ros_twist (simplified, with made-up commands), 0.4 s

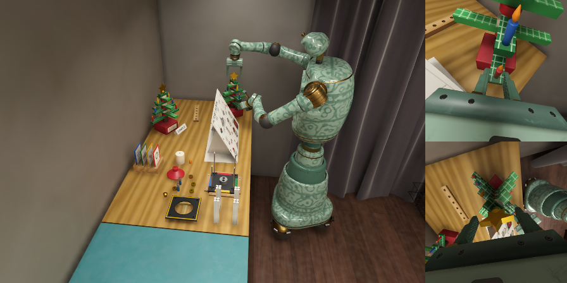R 607 -232 1101, 0 1 -100, -99 -16 0, 80. L 525 -149 892, 55 -54 -64, -70 -71 -1, 29. Base. Camera 164 1825 1954, 23 -79 -56, -96 -28 0

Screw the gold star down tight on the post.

right_twist: {linear: {x: 0.003, y: 0.000, z: 0.000}, angular: {x: 0.00, y: -0.01, z: 1.98}}
right_gripper: {position: 0.080}
left_twist: {linear: {x: 0.000, y: 0.000, z: 0.000}, angular: {x: 0.00, y: 0.00, z: 0.00}}
left_gripper: {position: 0.019}
cmd_vel: {linear: {x: 0.000, y: 0.000}, angular: {z: 0.000}}
